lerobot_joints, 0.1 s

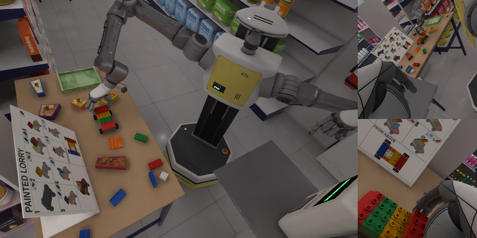R joints 90 103 -113 116 -127 46 -98, 490 -508 67, 1 0 -100, 87 -50 1, 57, tips 13 14 134, 26 87 135, 7 87 135, -11 46 60. L joints -35 86 88 131 145 -94 -16, 269 399 378, 0 0 -100, -42 91 0, 55, tips 11 -2 134, 16 -100 136, 7 -47 80, -11 -44 71. Torso joints 615. Base. Camera 923 55 867, -60 -20 -77, -49 86 16
{"right_j1.pos": 90.3, "right_j2.pos": 103.2, "right_j3.pos": -113.3, "right_j4.pos": 116.1, "right_j5.pos": -127.2, "right_j6.pos": 45.8, "right_j7.pos": -98.1, "right_grip.pos": 55, "right_thumb_x.pos": 12.5, "right_thumb_y.pos": 13.7, "right_thumb_z.pos": 133.8, "right_index_x.pos": 25.9, "right_index_y.pos": 87.0, "right_index_z.pos": 135.2, "right_middle_x.pos": 7.1, "right_middle_y.pos": 87.3, "right_middle_z.pos": 135.0, "right_ring_x.pos": -10.9, "right_ring_y.pos": 46.4, "right_ring_z.pos": 60.0, "left_j1.pos": -35.0, "left_j2.pos": 86.3, "left_j3.pos": 88.2, "left_j4.pos": 130.8, "left_j5.pos": 145.0, "left_j6.pos": -93.5, "left_j7.pos": -16.1, "left_grip.pos": 53, "left_thumb_x.pos": 10.6, "left_thumb_y.pos": -2.0, "left_thumb_z.pos": 133.8, "left_index_x.pos": 16.2, "left_index_y.pos": -99.7, "left_index_z.pos": 135.5, "left_middle_x.pos": 6.6, "left_middle_y.pos": -46.7, "left_middle_z.pos": 80.2, "left_ring_x.pos": -11.1, "left_ring_y.pos": -43.8, "left_ring_z.pos": 71.3, "t1.pos": 615.3, "forward.pos": 0.0, "left.pos": 0.0, "turn_left.pos": 0.0}

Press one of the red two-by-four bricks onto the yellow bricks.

{"right_j1.pos": 91.9, "right_j2.pos": 101.6, "right_j3.pos": -117.5, "right_j4.pos": 115.3, "right_j5.pos": -129.1, "right_j6.pos": 44.3, "right_j7.pos": -95.7, "right_grip.pos": 41, "right_thumb_x.pos": 15.6, "right_thumb_y.pos": 51.0, "right_thumb_z.pos": 124.9, "right_index_x.pos": 23.6, "right_index_y.pos": 68.0, "right_index_z.pos": 132.3, "right_middle_x.pos": 6.4, "right_middle_y.pos": 69.0, "right_middle_z.pos": 131.1, "right_ring_x.pos": -10.9, "right_ring_y.pos": 46.4, "right_ring_z.pos": 59.9, "left_j1.pos": -34.9, "left_j2.pos": 86.8, "left_j3.pos": 88.2, "left_j4.pos": 130.7, "left_j5.pos": 145.0, "left_j6.pos": -93.3, "left_j7.pos": -15.9, "left_grip.pos": 53, "left_thumb_x.pos": 10.2, "left_thumb_y.pos": -2.7, "left_thumb_z.pos": 133.8, "left_index_x.pos": 16.2, "left_index_y.pos": -99.7, "left_index_z.pos": 135.6, "left_middle_x.pos": 6.6, "left_middle_y.pos": -46.7, "left_middle_z.pos": 80.3, "left_ring_x.pos": -11.1, "left_ring_y.pos": -44.1, "left_ring_z.pos": 70.5, "t1.pos": 614.1, "forward.pos": -0.1, "left.pos": 0.1, "turn_left.pos": 0.0}
